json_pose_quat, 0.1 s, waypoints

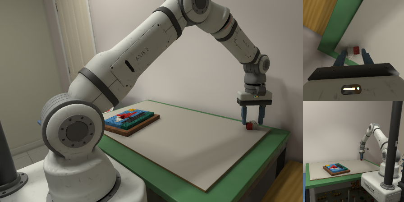R 695 -127 42, 0 0 -100, -63 77 1, 50. Base. Camera -61 -403 363, 63 73 -27, 74 -67 -8
{"arm": {"position": [0.695, -0.127, 0.042], "rotation": [0.001, 0.336, -0.942, -0.003], "gripper": 0.050}, "base": [0.000, 0.000, 0.000]}

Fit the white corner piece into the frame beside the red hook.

{"arm": {"position": [0.695, -0.127, 0.041], "gripper": 0.030}}
